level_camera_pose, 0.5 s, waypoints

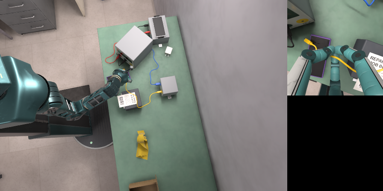R -103 1142 334, 32 93 20, 7 19 -98, 0, tips 0 -7 152, 5 3 153, -6 4 153. Base. Camera 1253, 0 98 19, 100 0 0
R474785333532593520507519402000t500500500i500500500m500500500 B500500500

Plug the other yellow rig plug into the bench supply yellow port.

R479778334535592515491519402002t500511494i483490489m515491490
